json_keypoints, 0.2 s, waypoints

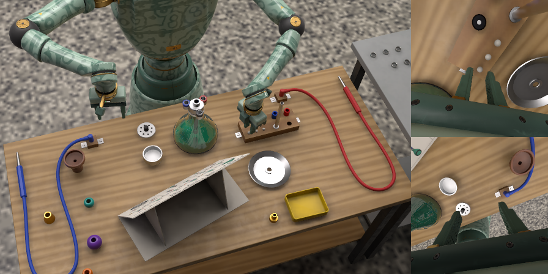R 463 -301 254, 1 0 -100, -22 -98 0, 68. L 532 182 68, 0 2 -100, 95 30 0, 24. Base. Camera 1534 -367 1719, -51 19 -84, 31 95 3
{"right": {"points": [462.8, -300.9, 373.8, 473.0, -258.5, 253.7, 453.9, -343.9, 253.9]}, "left": {"points": [531.9, 180.3, 188.5, 552.6, 188.8, 68.5, 510.5, 175.5, 68.5]}, "base": [0.0, 0.0, 0.000]}

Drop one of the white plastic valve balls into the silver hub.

{"right": {"points": [462.5, -301.0, 373.8, 473.0, -258.5, 253.8, 453.9, -343.9, 253.8]}, "left": {"points": [532.4, 180.3, 178.9, 553.0, 188.8, 59.0, 510.9, 175.4, 58.9]}}
